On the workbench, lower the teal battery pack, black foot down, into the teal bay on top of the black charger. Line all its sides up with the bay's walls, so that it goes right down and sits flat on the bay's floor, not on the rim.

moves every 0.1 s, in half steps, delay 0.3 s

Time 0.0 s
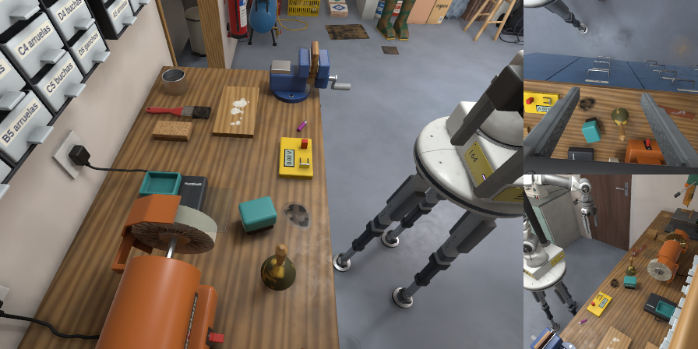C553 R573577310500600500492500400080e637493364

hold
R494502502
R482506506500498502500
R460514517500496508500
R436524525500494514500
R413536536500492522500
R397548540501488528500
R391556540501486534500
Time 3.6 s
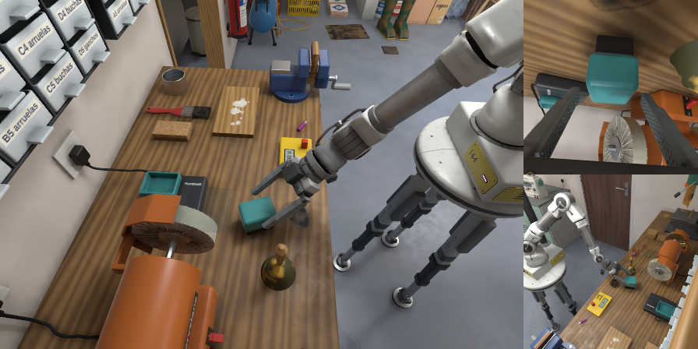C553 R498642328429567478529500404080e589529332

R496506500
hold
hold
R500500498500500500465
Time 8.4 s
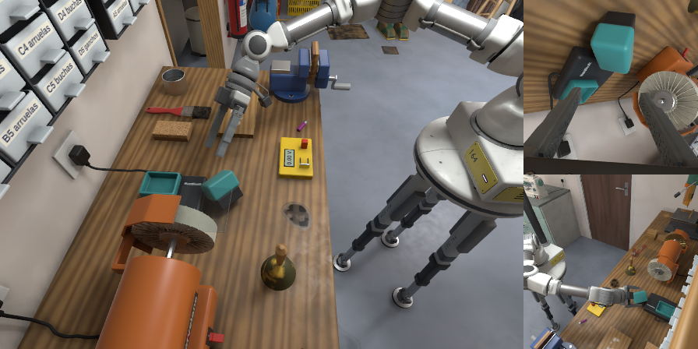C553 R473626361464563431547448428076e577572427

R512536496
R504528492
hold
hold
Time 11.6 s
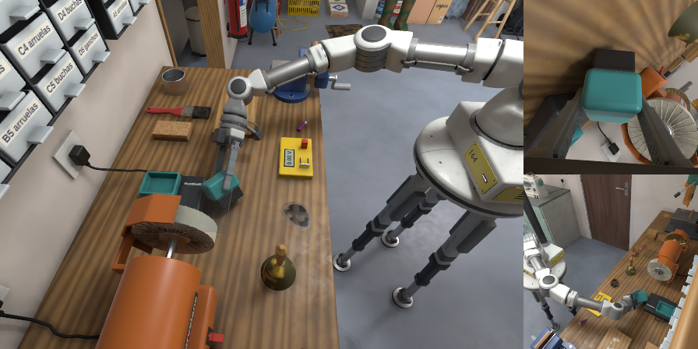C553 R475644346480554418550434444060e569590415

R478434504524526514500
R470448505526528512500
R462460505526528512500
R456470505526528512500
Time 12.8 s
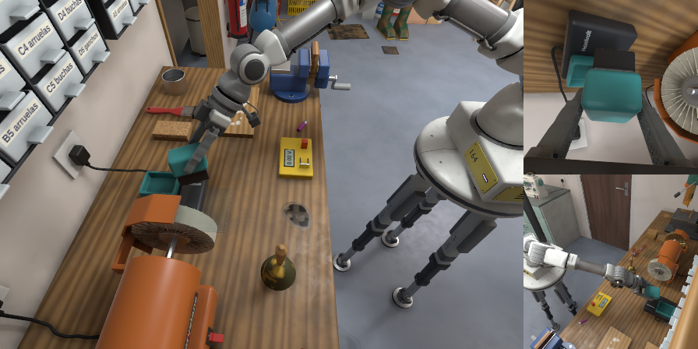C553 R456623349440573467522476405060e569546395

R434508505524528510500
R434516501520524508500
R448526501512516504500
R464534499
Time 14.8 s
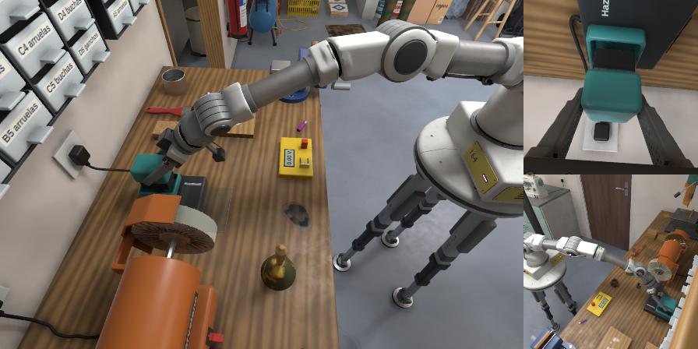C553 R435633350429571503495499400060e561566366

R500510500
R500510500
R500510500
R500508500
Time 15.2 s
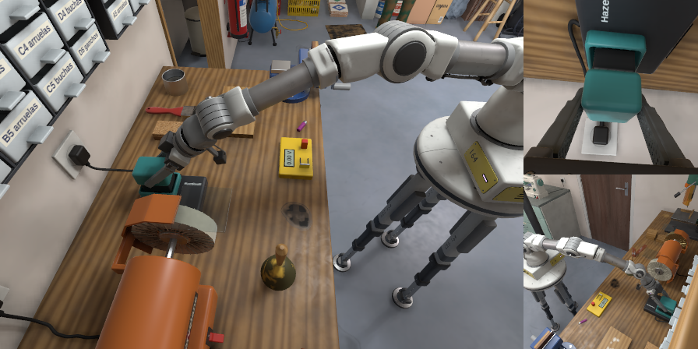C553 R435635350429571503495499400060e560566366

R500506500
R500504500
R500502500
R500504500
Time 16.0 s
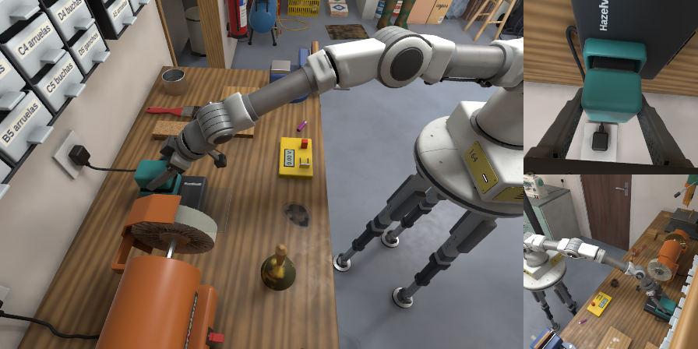C553 R435638350429571503495500400060e560568365

hold
hold
hold
hold
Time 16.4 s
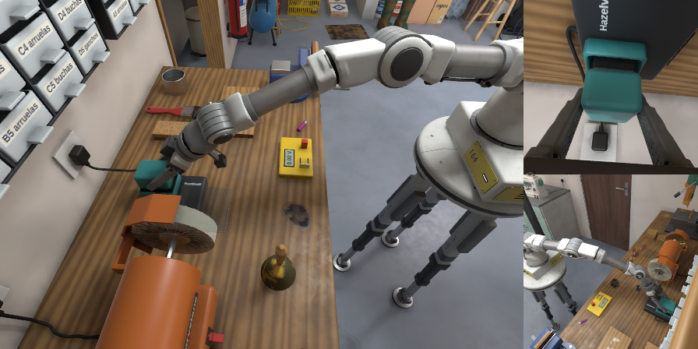C553 R435638350429571503495500400060e560568365

hold
hold
R500500500500500500520
hold
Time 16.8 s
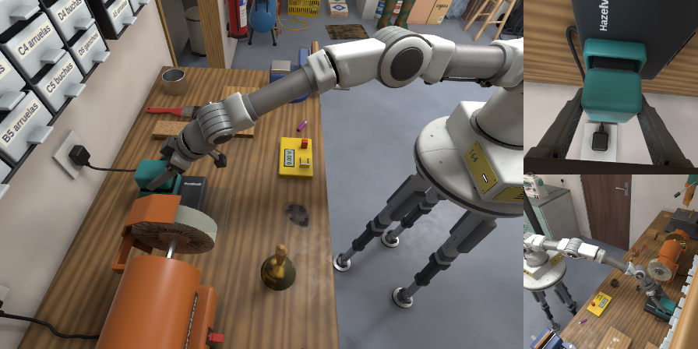C553 R435638350430571503495500400060e560568365

hold
hold
R502500500
R508494500
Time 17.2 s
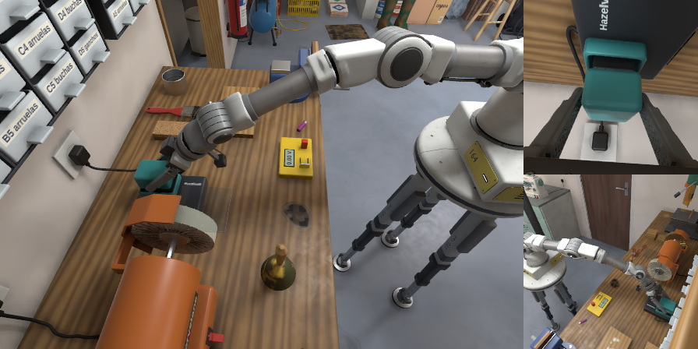C553 R435637350430571503495500400080e560568365

R518486500
R534468497
R552452497
R566434497
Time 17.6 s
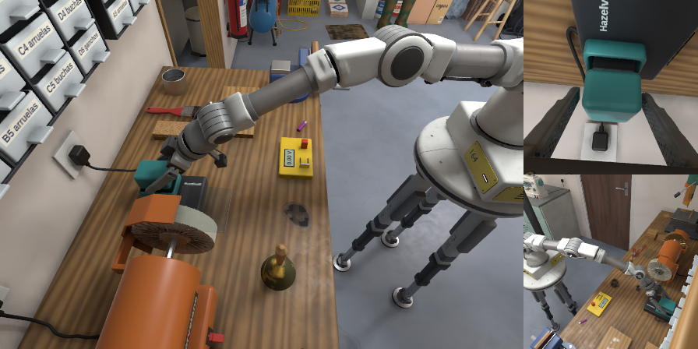C553 R436637350429571503495500400080e561565365

R576430497
R574434497
R564444497
R546460497
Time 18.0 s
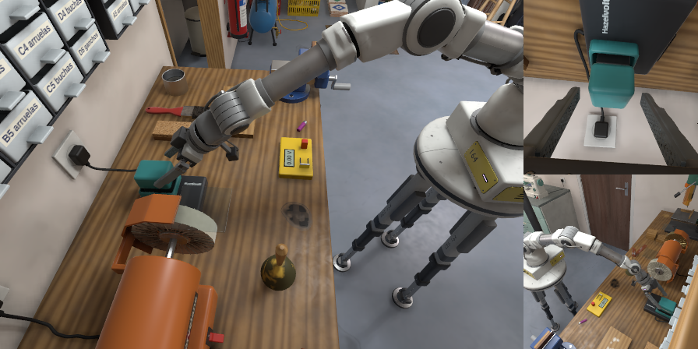C553 R446627350429570503495499400080e568543364

R528474499
R514490500
R504496500
hold
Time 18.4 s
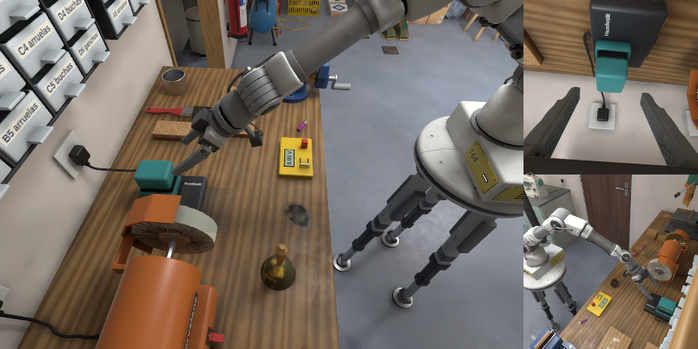C553 R457617349429571503495500400080e576530362

hold
hold
hold
hold
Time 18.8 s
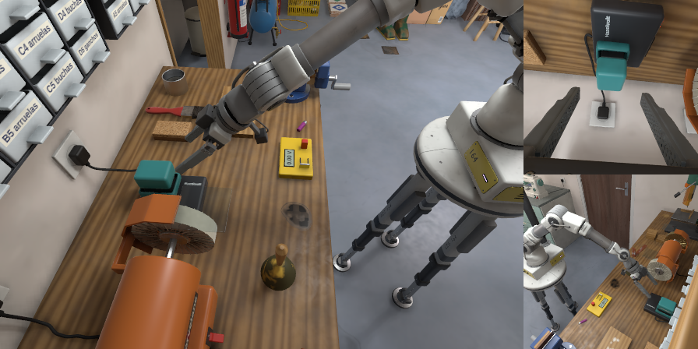C553 R458616349429571503495500400080e576530362

hold
hold
hold
hold
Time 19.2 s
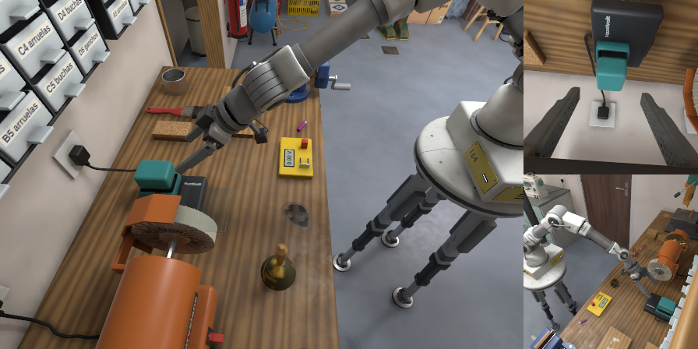C553 R458616349430571503495500400080e576530362

hold
hold
hold
hold
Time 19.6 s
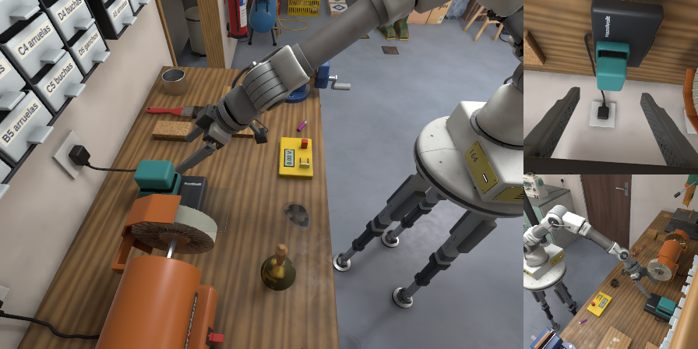C553 R458616349430571503495500400080e576530362

hold
hold
hold
hold
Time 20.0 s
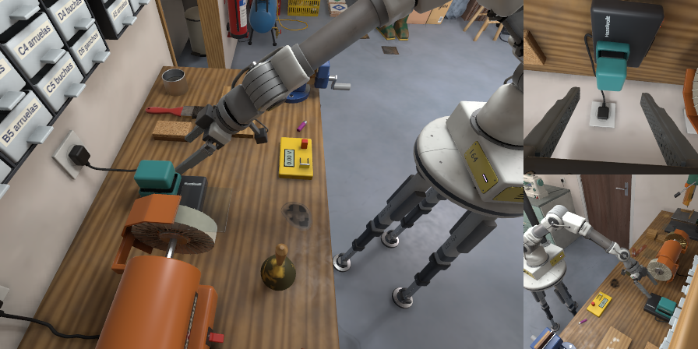C553 R458616349430571503495500400080e576530362

done
